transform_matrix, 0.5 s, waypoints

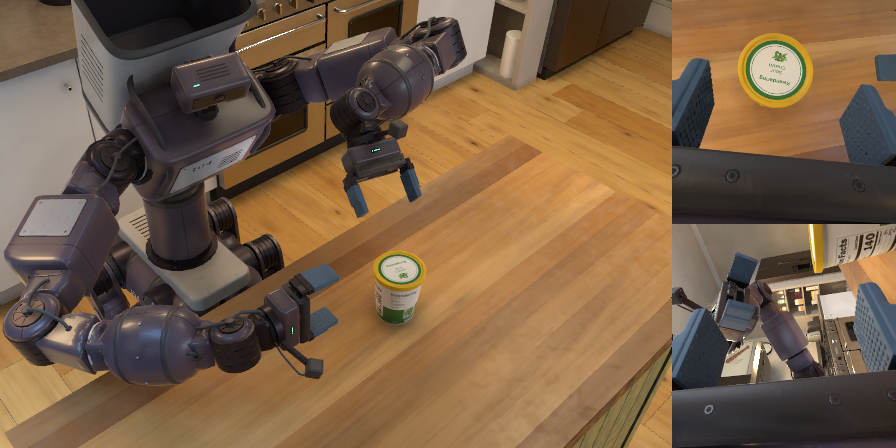R 775 -133 1089, 10 100 0, 0 0 -100, 94. L 729 49 1168, 77 -23 -60, -28 -96 0, 94. Camera 1380 -683 1959, -55 52 -66, 67 74 2
right matrix: 0.995 -0.001 0.097 0.775 -0.097 0.004 0.995 -0.133 -0.001 -1.000 0.004 1.089; gripper: 0.094
left matrix: 0.574 -0.285 0.768 0.729 -0.172 -0.959 -0.227 0.049 0.801 -0.002 -0.599 1.168; gripper: 0.094

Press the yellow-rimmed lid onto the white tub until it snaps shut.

done
